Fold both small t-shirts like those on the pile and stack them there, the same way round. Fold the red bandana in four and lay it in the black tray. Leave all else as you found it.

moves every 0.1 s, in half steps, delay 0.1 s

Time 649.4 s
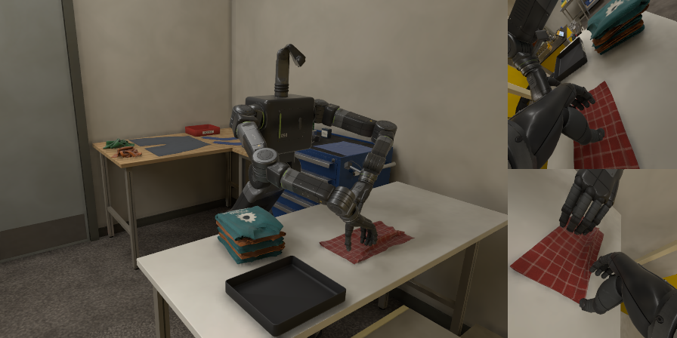C517 R589652544505600503582494557059t515510625i521584626m504584626r487585621l472587609e511589573 L591643582500600500574500568055t515488624i521418625m504418625r487418622l473416610e643578663

R499528505 L436518465500512500500
R499510503 L442518467500510500500
L449520472499510498500
L456524475497510499500
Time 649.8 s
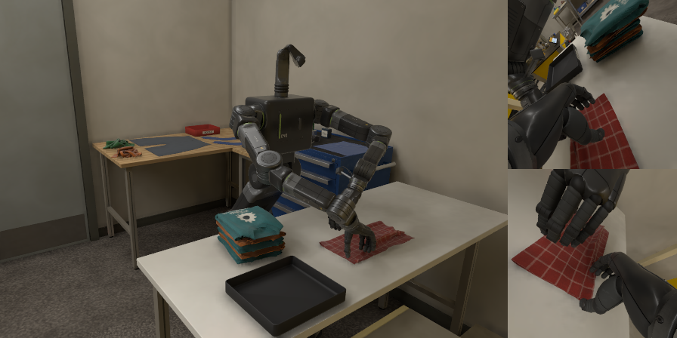C517 R589657544505600504581494558059t515510625i521584626m504584626r487585621l472587609e513591574 L578647575500600501579500562055t515488624i521418625m504418625r487418622l473416610e633582654

L465528479498506501500
L471530482
L476534486
L481532490
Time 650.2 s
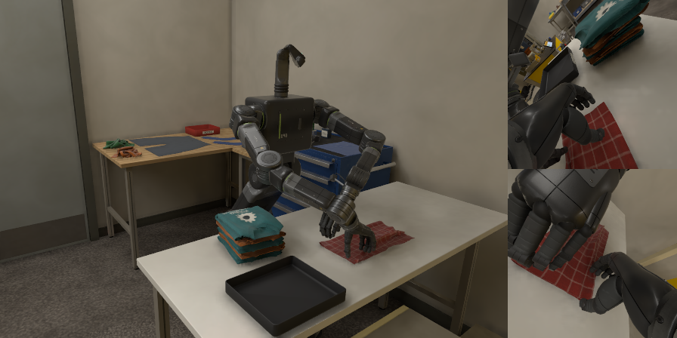C517 R589657544505600503581494558059t515510625i521584626m504584626r487585621l472587609e513590574 L572653570500600500581500559055t515488624i521418625m504418625r487418622l473416610e626586649

L488522495
hold
hold
L500498504
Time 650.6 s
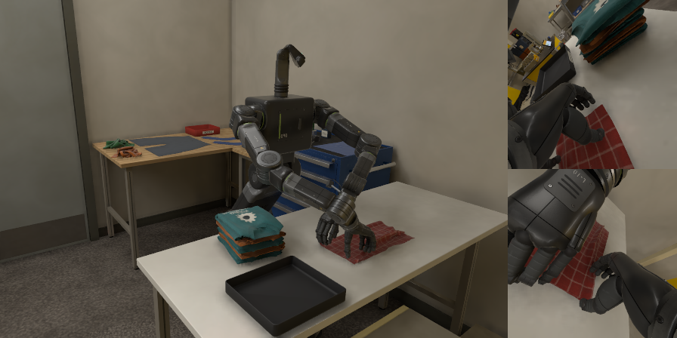C517 R589657544505600503581494558059t515510625i521584626m504584626r487585621l472587609e513590574 L569657569500600500581500559055t515488624i521418625m504418625r487418622l473416610e623588649

hold
hold
hold
R500496504 L502498503
hold
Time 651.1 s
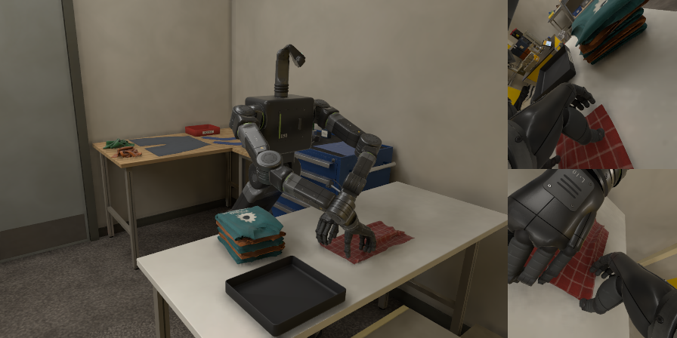C517 R589657544505600503581494558059t515510625i521584626m504584626r487585621l472587609e513590574 L569657569500600500581500559055t515488624i521418625m504418625r487418622l473416610e623588649

R500496504
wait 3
R499502503 L502500503
R498506504498498501500 L502506503
R499510505 L502510503e496500498
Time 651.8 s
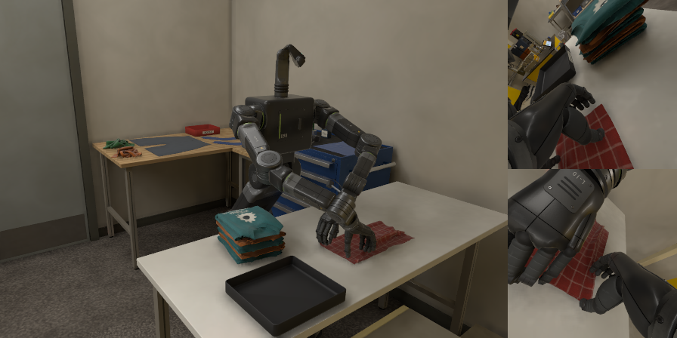C517 R589657544504600503581494558059t515510625i521584626m504584626r487585621l472587609e514591574 L570657569500600500581500559055t515488624i521418625m504418625r487418622l473416610e624589649

R499512505498500501500 L501512502
R498514504 L503512501
R498512504498500501500 L502514503
R498510504 L502512503
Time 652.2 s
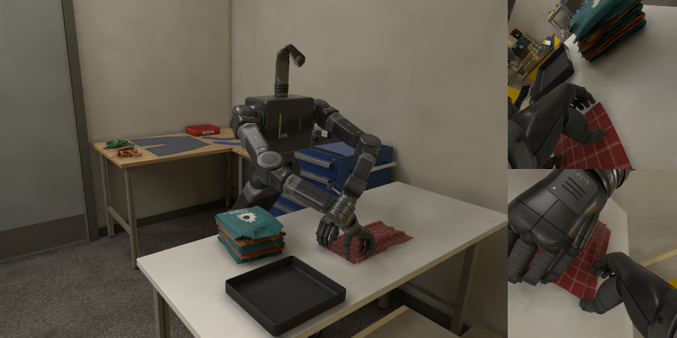C517 R589660545504600503581495559059t515510625i521584626m504584626r487585621l472587609e514592575 L570660569500600500581500559055t515488624i521418625m504418625r487418622l473416610e623590649

R499508505t500501500i500499500m500498500r500498500l501498500 L502510503t500499500i500502500m500502500r500502500l500501500
R500504504t500505500i500498500r500494500l501494500 L502504503t501495500m500501500r500506500l500506500
R501504506t501513499i500495499m500497499 L504504507t500498500m500502500r500502500l500501500
R504504507501500502500t501521497i500491499m500495499 L506504506t501495500i500503500r500504500l500504500
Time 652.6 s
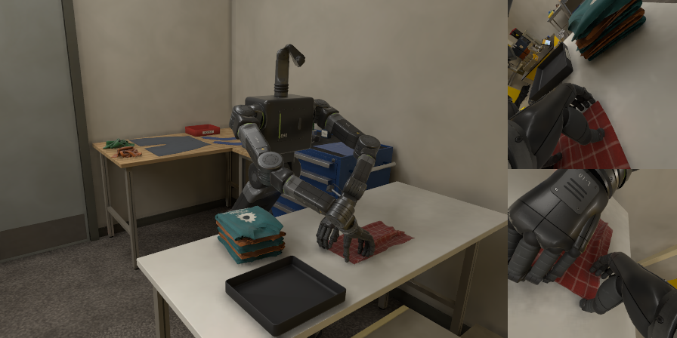C517 R589661545503600502581496559057t515510625i521582626m504583625r487581621l473582609e515592576 L570661570500600500581500559053t515487624i521420625m504419625r487421622l473419610e622590649

Rt502522496i500490499m500493499r500497500l500497500 L506504506t501485498i500508499m500504499r500503500l500503500
R507502508t501517497i500490499m500492499r500494500l500495500 L506504506t502476495i499513498m501506499r500504500l500504500
Rt500506499m500493499r500492500l500493500 L504504507t502475494i499513498m501508499r500504500l500504500
R504498507t499499501i500497500m500495500r500492500l500493500 L504502507t502482495i500511498m500508499r500506500l500506500
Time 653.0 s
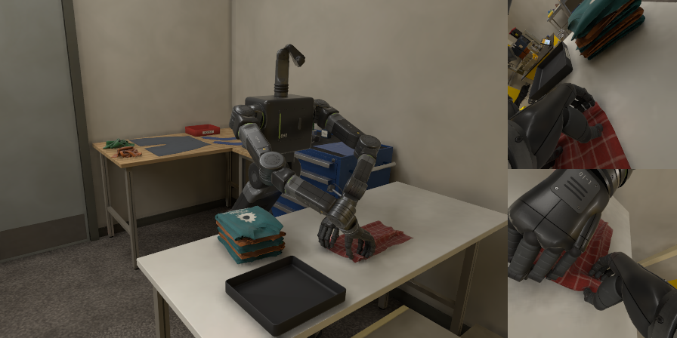C517 R590662546503600502581496559024t516534621i521570624m504574624r487575621l473577609e516592576 L571662570500600500581500559027t516469621i521430624m504424624r487425622l473423610e623590650

Rt499496502m500497501l500494500 Lt500493499m500507500r500507500l500507500
R504498507t500495502i500501501m500499501r500499500l500498500 L506500506t499502502i500502500r500507500l500507500
Rt500493502i500502501r500501500l500501500 L504500507t499505503i500500501r500505500
R504500507t499491502i500502501m500501501r500503500l500503500 L507500508t499508503i500498502m500501501r500501500l500501500
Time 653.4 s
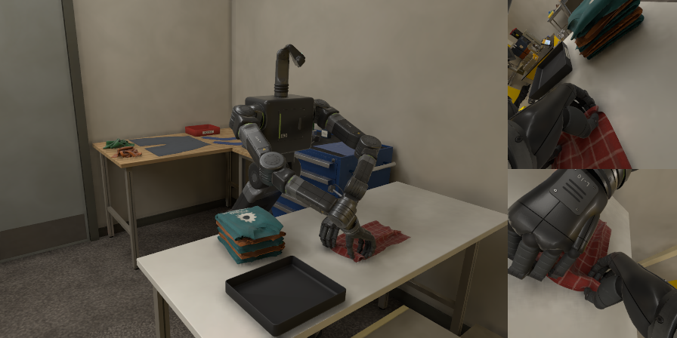C517 R590662546503600502581496559024t516531623i521569625m504570624r487569621l473571609e516592576 L572662571500600500581500559010t516460620i521438623m504432624r487433622l473431610e624591650

R503500505t499494502i500500501m500499501r501500500l500501500 L506500506t499510503i500496502m500500501r500499500l500499500
R503500505t499495501i500499500 L506500506t499512503i500495502m500499501r500497500l500498500
R503502505t500498501i500497500m500498500r500497500l500498500 L506502506t500507502i500498501m500501501r500499500l500500499
R503502505t500504499i500496499r500494500l500493500 Lt500500501m500499500r500504500l500504500
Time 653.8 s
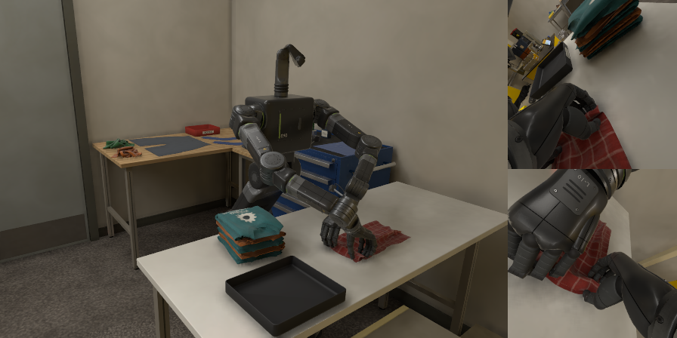C517 R591661547503600502581496559028t515527624i521570626m504570625r488570621l473573609e517592577 L573661571500600500581501559022t515470623i521434625m504432625r487432622l473430610e625591651

R505502504t501513497i500492498m500497499 L505504504t501492498i500503499m500501499l500504500
R506502506t502523493i500488497m500494498r500496500 L506504506t502483495i500508498m500504499r500504500l500503500
R506500506t502521493i499489497m500494498l500498500 L506504506t502478492i500512497m500506499
R504498507t501514495i499492498m500495499r500498500l500498500 L504502507m500505499l500501500
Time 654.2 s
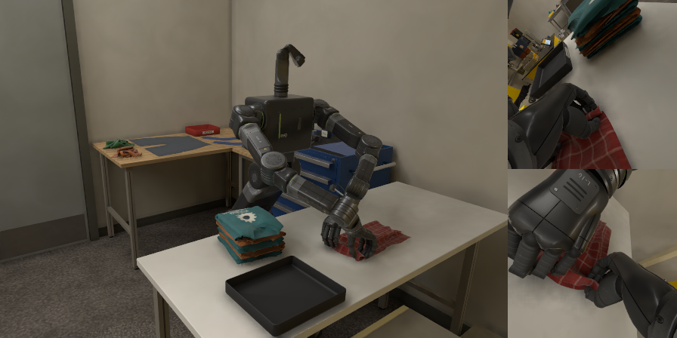C517 R592662547503600502581496559004t516543620i521559623m504565624r488564621l473566609e518592577 L574662572500600500581500559007t516459621i521439624m504435624r487437622l472435609e626591652

R504498507i500494498m500496499r500497500l500497500 L504500507t501490496i500507498m500504499r500502500l500502500
R504498507t501509497i500492498r500496500l500497500 L505500509i499508498m500504499r500503500l500503500
Rm500497500l500497500
R504498507t501510496i500491497r500497500l500497500 L506502506t501490496i499510497m500503499r500502500l500502500
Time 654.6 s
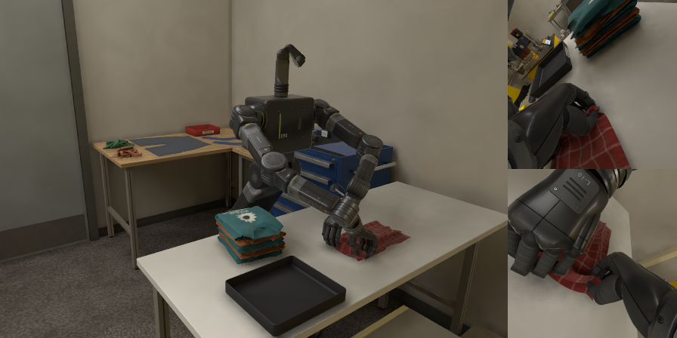C517 R593662548503600502581496559000t516546620i521559624m504560623r488560621l473563609e518593577 L574662573500600500581500559000t516454619i521440624m504439623r488439622l472437609e627591652

R506498506t501511496i500490497m500497500r500497500l500497500 L506502506m500503500r500502500l500502500
R506498506 L506502506t502489496l500502500
R503498505t501511495i499489497m500497500r500498500l500498500 L506502506i500511496m500503499
Rt501512494i499488496r500498500l500498500 Lt502489495m500504498r500502500l500502500
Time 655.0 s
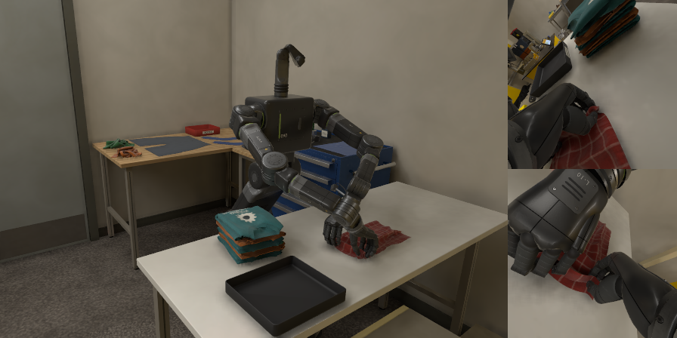C517 R594662549503600502581496559000t517546620i521559624m504558623r488557621l473559609e519593577 L575662573499600500581501559000t516453620i520440624m504440624r488441622l472439609e627591653

Rm500497500 Lt502488495i500512496m500504499
Rt501513494i499487496r500498500l500498500
hold
Rt501514494m501498499 Li499513496m500504499r500501500
Ri499486495m501497499r500499500l500499500 Ll500501500
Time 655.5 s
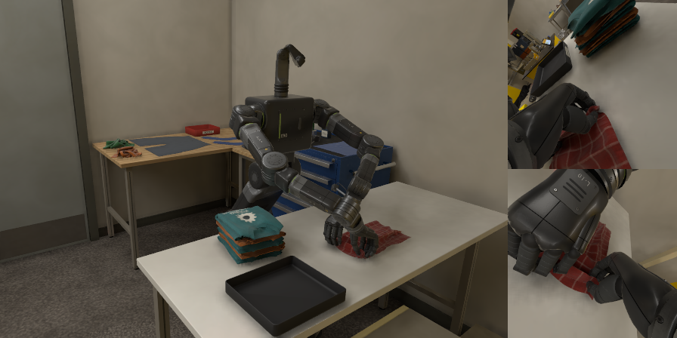C517 R594661549503600502581496559000t517546621i521558625m505555624r488554622l472556609e518593577 L575661573499600500581501559000t516453620i520440625m504441624r488444622l472442609e627591653

Rt501515493r500499500 Lt501488494
Rl500499500 Lt501487494i500514495m501504498r500501500
R501500502t501516493r500499500 Ll500501500
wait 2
Ri499485495m500497499l500499500 Lt501487494
hold
Rm500496498r500499500
Rt501517492i499485494
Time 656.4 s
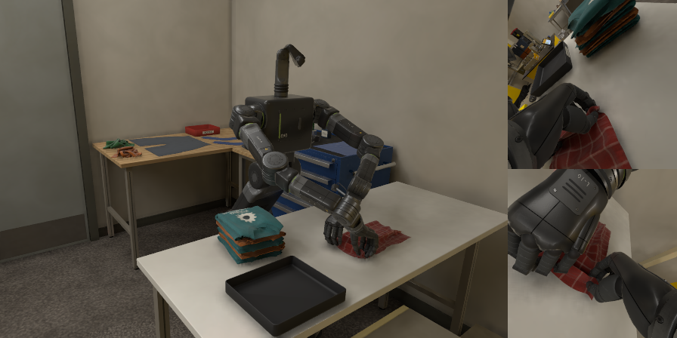C517 R594661549503600503581496559000t516545622i521558626m504555624r488552622l472554609e519592577 L576661573500600500581501559000t517453620i522440625m505442624r488445622l472443609e627591653

L500502504
R499494503 L502494503
R499484503e491490492 L503486505
R502474503e487482489 L503476505
R503466505e487484489 L500468504
R503464505 L502464503
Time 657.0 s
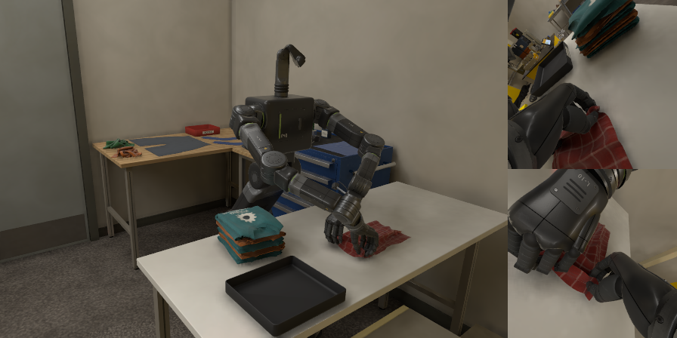C517 R595658549503600502581496559000t516546622i521558626m504555624r488552622l472554609e516590575 L576659574500600500581500559000t517453620i522440625m505442624r488445622l472443609e629588653

R503462505 L502462503
R503460505 L503462505
R502462503 L503462505
R502464503 L503464505e511474498
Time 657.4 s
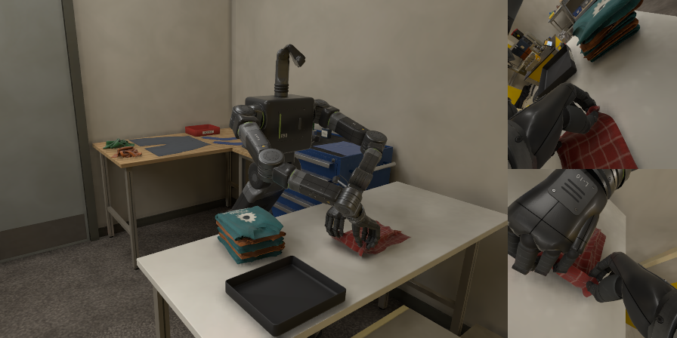C517 R595651550503600502581496559000t516546622i521558626m504555624r488552622l472554609e514588573 L577652574500600500581500559000t517453620i522440625m505442624r488445622l472443609e632585654

R503466505 L502466503e508476498
R500470504 L502470503
R500476504 L502476503
R500484504 L502484503
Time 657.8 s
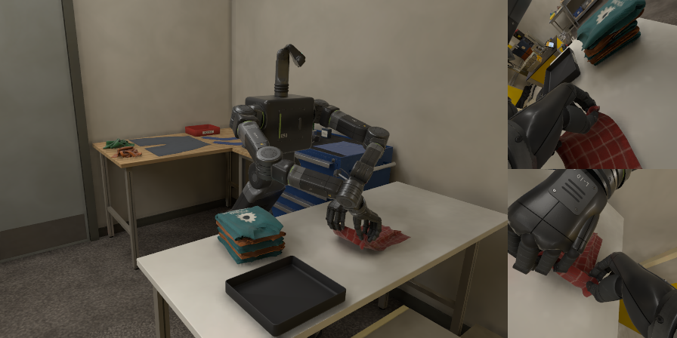C517 R595646550503600502581496559000t516546622i521558626m504555624r488552622l472554609e512585572 L577646575500600500581500559000t517453620i522440625m505442624r488445622l472443609e633581654

hold
hold
hold
R505486504497500499500 L505486504
R510472506 L508472507
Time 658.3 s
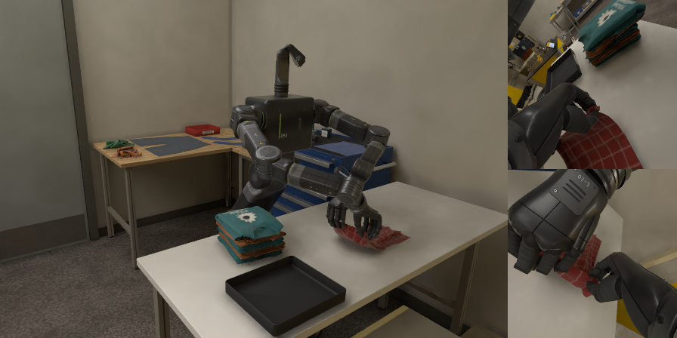C517 R596644550503600502581496559000t516546622i521558626m504555624r488552622l472554609e512585572 L577645575500600500581500559000t517453620i522440625m505442624r488445622l472443609e634580654

R514460508496500498500 L513460506499500498500
R515458510496500498500 L516458507
R517454509495500499500 L518454508499500498500
R518452508496500500500 L518454508
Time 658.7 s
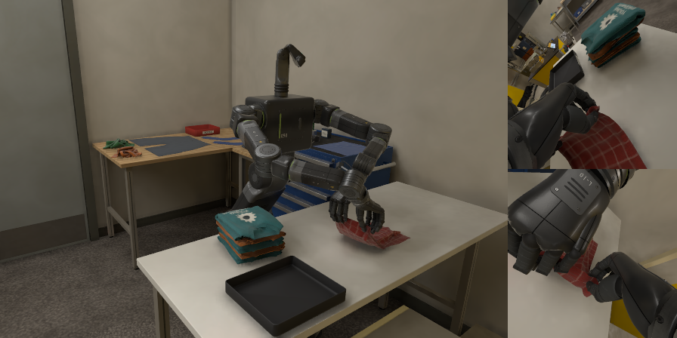C517 R599637551504600500581497559000t516546622i521558626m504555624r488552622l472554609e512582571 L580637576501600500581500559000t517453620i522440625m505442624r488445622l472443609e637576656

R519448510496500500500e509466495 L518448508497500499500
R522446510495500499500e511468496 L521446509
R522444510495500499500e512470497 L522444510497500499500
R523442512495500499500 L522442510499500498500
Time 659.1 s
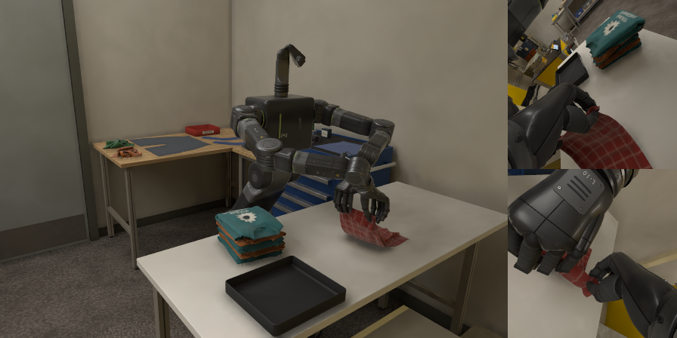C517 R603627552504600496581499559000t516546622i521558626m504555624r488552622l472554609e514576570 L584627577501600498581500559000t517453620i522440625m505442624r488445622l472443609e641571659

R524442509495500499500 L524442509499500498500e514468513
R526440508494500497500 L526440508499500498500e514464513
R526438508494500497500 L528440509e514464513
R527438510494500497500 L528440509499500498500
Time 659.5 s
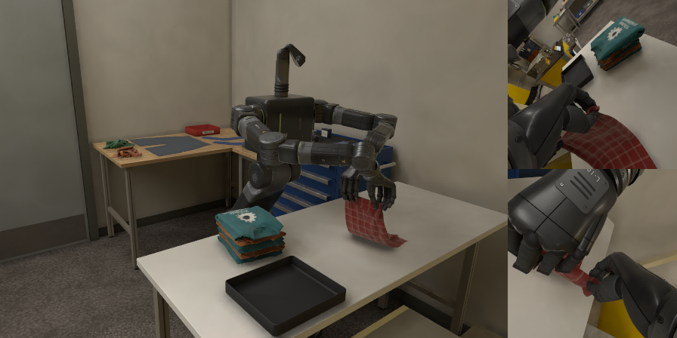C517 R608616554506600492581500559000t516546622i521558626m504555624r488552622l472554609e517570570 L589616578502600497581500559000t517453620i522440625m505442624r488445622l472443609e644564662

R529436511495500496500 L528436509497500499500
R528438509495500496500 L530436508
R527438507495500496500 L530438508499500498500
R529438506494500497500 L529440506499500498500
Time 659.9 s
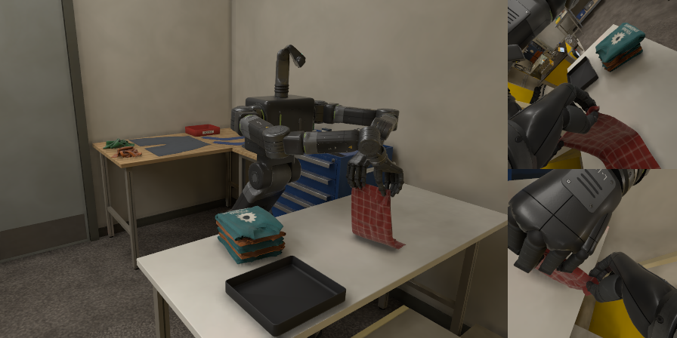C517 R614604555508599489581500559000t516546622i521558626m504555624r488552622l472554609e521564571 L596604580503600496581500559000t517453620i522440625m505442624r488445622l472443609e646559665

R529440506495500496500e530462515 L528438505
R527440507494500494500e526458513 L529440506497500499500
R525440507495500496500e528462516 L526440506
R524442505495502496500 L525444507499500498500
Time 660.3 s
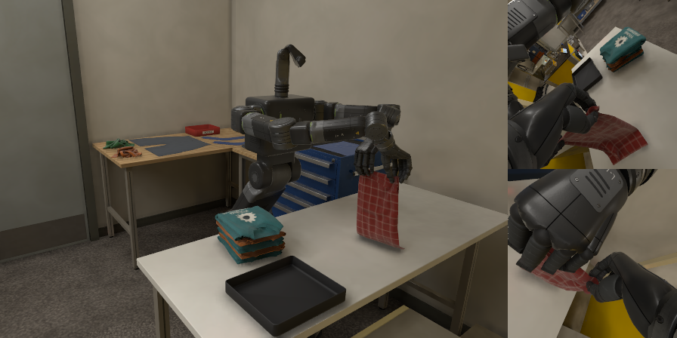C517 R620592556511598485581500559000t516546622i521558626m504555624r488552622l472554609e527556574 L602592580503600495581500559000t517453620i522440625m505442624r488445622l472443609e647554667

R524444505496500498500 L523442503
R520446502496500498500 L523446503499500498500
R518450503496500498500 L520450502499500498500
R518450503 L520450502e497472502
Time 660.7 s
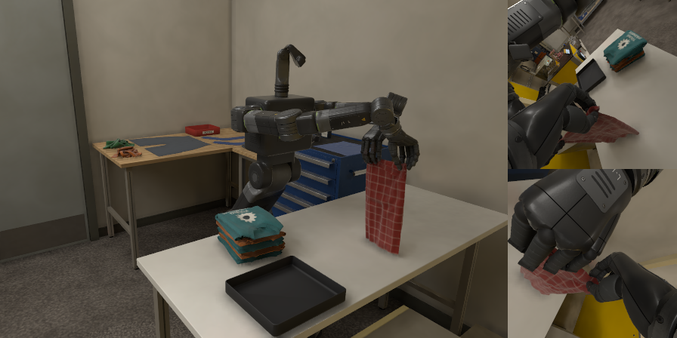C517 R625582556513598483581500559000t516546622i521558626m504555624r488552622l472554609e533550578 L607582581504600494581500559000t517453620i522440625m505442624r488445622l472443609e647549668

R518454503496500498500 L516454504499500498500
R515456503 L515456503
R513462502497500499500 L513462502
R510466501497500499500 L512464500
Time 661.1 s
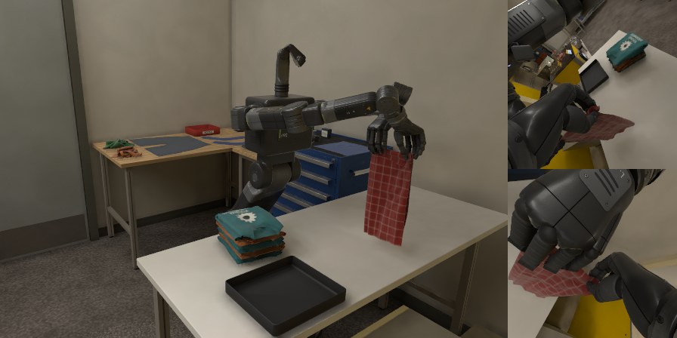C517 R629573557514597481581500559000t516546622i521558626m504555624r488552622l472554609e540544584 L611573581505600494581500559000t517453620i522440625m505442624r488445622l472443609e647545668

R505478501 L505478501
hold
hold
R494498501
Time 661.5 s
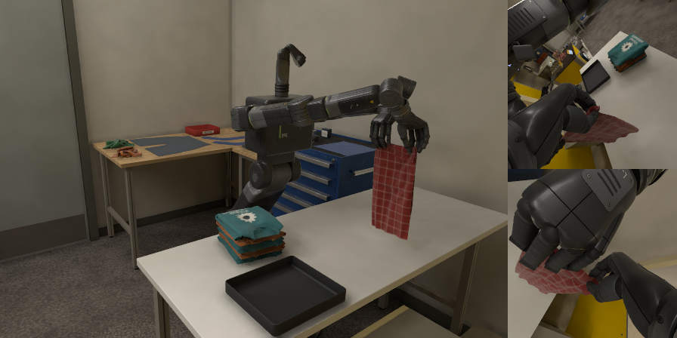C517 R630569557514597481581500559000t516546622i521558626m504555624r488552622l472554609e543542588 L612570581505600493581500559000t517453620i522440625m505442624r488445622l472443609e646544668

hold
hold
hold
hold
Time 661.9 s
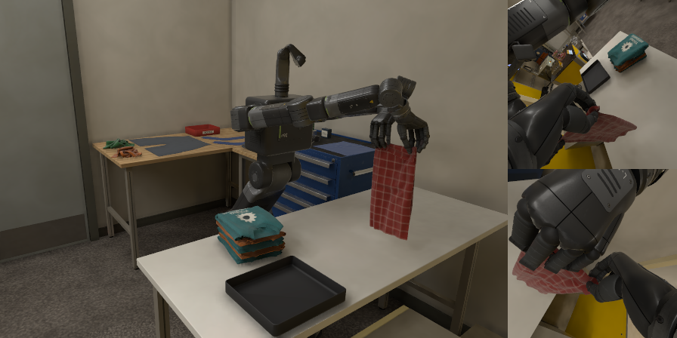C517 R630569556514597480581500559000t516546622i521558626m504555624r488552622l472554609e542542587 L612570581505600494581500559000t517453620i522440625m505442624r488445622l472443609e646544668

hold
R494498501 L496498500
hold
hold
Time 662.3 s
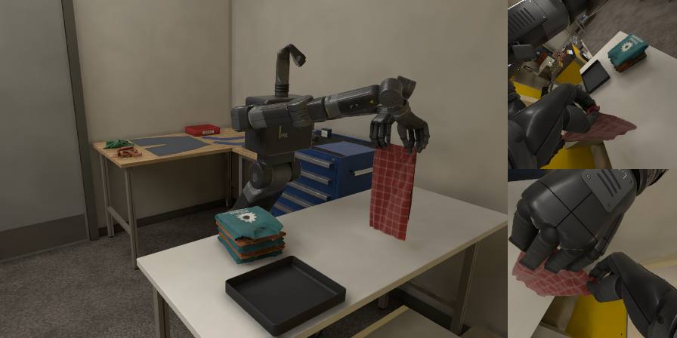C517 R630569556514597480581500559000t516546622i521558626m504555624r488552622l472554609e542542587 L612570581505600493581500559000t517453620i522440625m505442624r488445622l472443609e646544668

hold
hold
hold
hold
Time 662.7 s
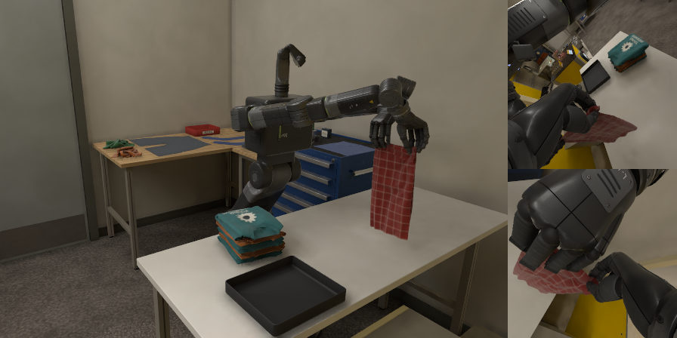C517 R630569556514597480581500559000t516546622i521558626m504555624r488552622l472554609e542542587 L612570581505600494581500559000t517453620i522440625m505442624r488445622l472443609e646544668

hold
hold
hold
hold
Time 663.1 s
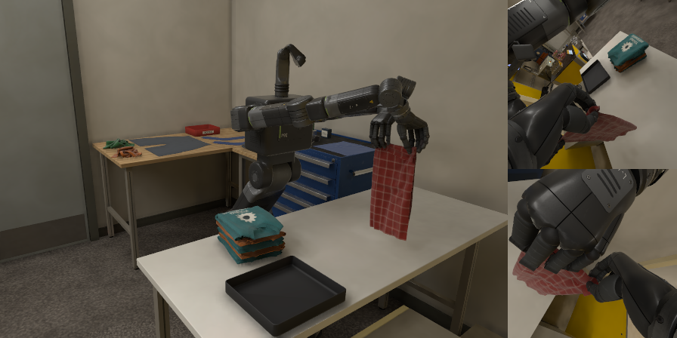C517 R630569556514597480581500559000t516546622i521558626m504555624r488552622l472554609e542542587 L612570581505600494581500559000t517453620i522440625m505442624r488445622l472443609e646544668

hold
B500497500
B500490500
B501479500
L488496495499500498500 B501469500
B501460500
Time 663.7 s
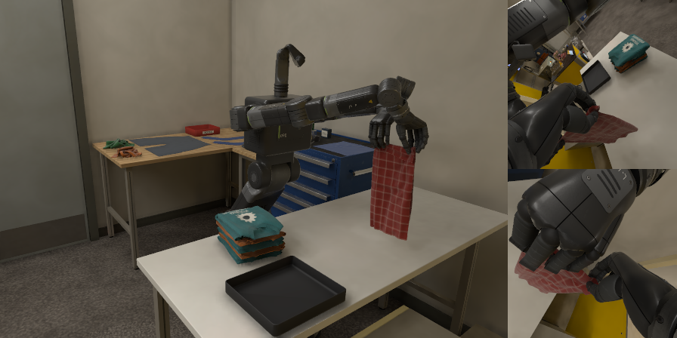C517 R627569554514597480581501559000t516546622i521558626m504555624r488552622l472554609e535542582 L609570578505600493581500559000t517453620i522440625m505442624r488445622l472443609e640543663

B501452501
R492498502 B502446501
L500498504 B502441501
B502437500
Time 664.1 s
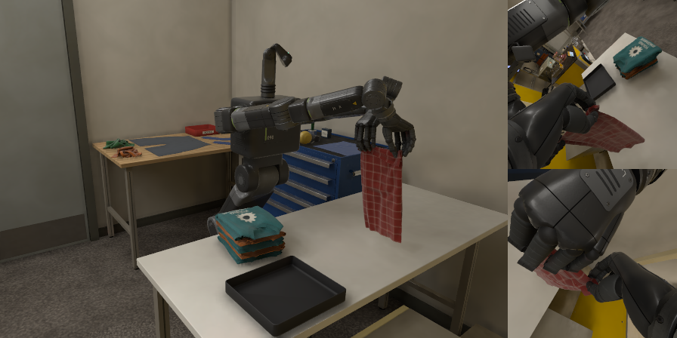C517 R609569540514597481581500559000t516546622i521558626m504555624r488552622l472554609e518542568 L591570565505600493581500559000t517453620i522440625m505441624r488445622l472443609e623543650

B501434500
B501433500
B502433501
B502434501
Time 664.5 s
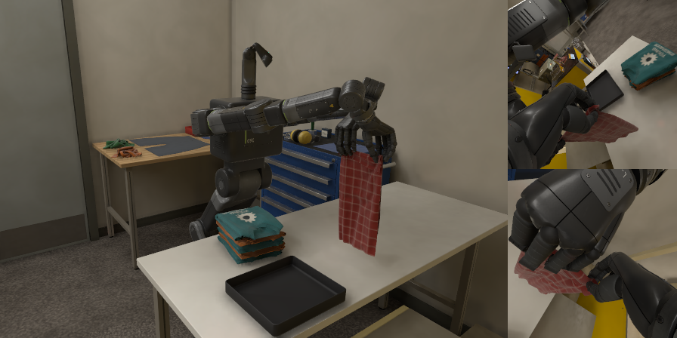C517 R587569524514597480581500559000t516546622i521558626m504555624r488552622l472554609e496542552 L569570548505600493581500559000t517453620i522440625m505441624r488445622l472443609e600544633

B502438500
B502443500
B502450500
B501457501
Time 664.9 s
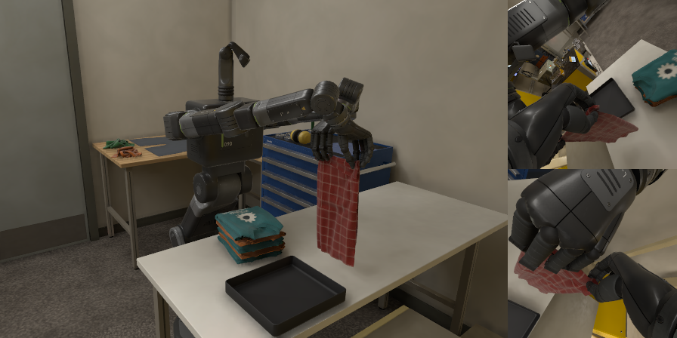C517 R567569508514597481581500559000t516546622i521558626m504555624r488552622l472554609e477542537 L548570532506600493581500559000t517453620i522440625m505441624r488445622l472443609e581544619

B500466500
B500474500
B501485500
hold
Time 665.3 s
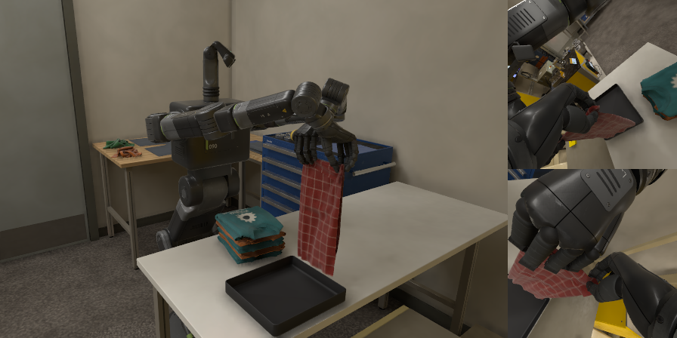C517 R556569500514597481581500559000t516546622i521558626m504555624r488552622l472554609e468542530 L537570524506600493581499559000t517453620i522440625m505441624r488445622l472443609e572544612

hold
hold
hold
hold
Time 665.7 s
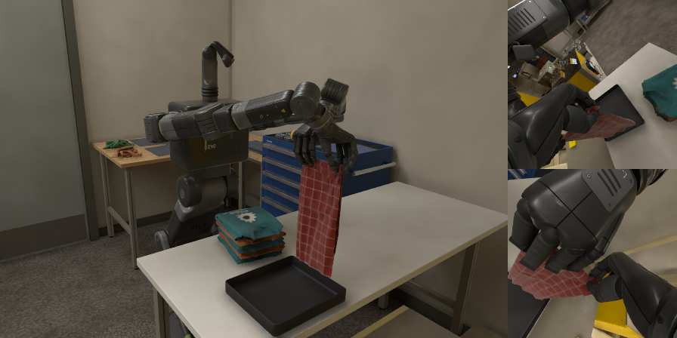C517 R557570500514597480580500559000t516546622i521558626m504555624r488552622l472554609e468542530 L539570525505600493580500559000t517453620i522440625m505442624r488445622l472443609e572544612

hold
hold
hold
hold
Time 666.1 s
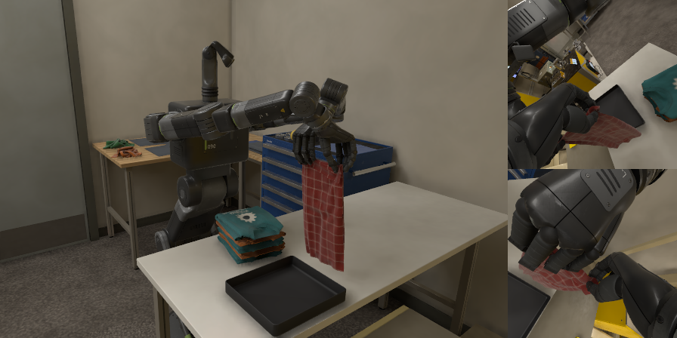C517 R556569500514597481581500559000t516546622i521558626m504555624r488552622l472554609e468542530 L538570524505600493581500559000t517453620i522440625m505441624r488445622l472443609e572544612

hold
hold
hold
hold
